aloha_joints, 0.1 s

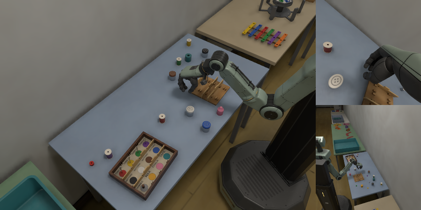R joints 47 12 121 -7 -95 11, 436 -386 91, 3 0 -100, 49 -87 1, 13, tips 19 40 148, 31 72 150, 8 72 149, -13 49 79. Torso joints 615. Base. Camera 916 355 1025, -25 -59 -77, -90 43 -4
[0.813, 0.202, 2.104, -0.130, -1.658, 0.196, 0.11, 0.019, 0.040, 0.148, 0.031, 0.072, 0.150, 0.008, 0.072, 0.149, -0.013, 0.049, 0.079, 0.615, 0.000, 0.000, 0.000]

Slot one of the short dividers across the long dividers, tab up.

[0.932, 0.180, 2.123, -0.072, -1.649, 0.112, 0.11, 0.019, 0.040, 0.148, 0.031, 0.072, 0.150, 0.008, 0.071, 0.149, -0.013, 0.049, 0.079, 0.615, 0.000, 0.000, 0.000]
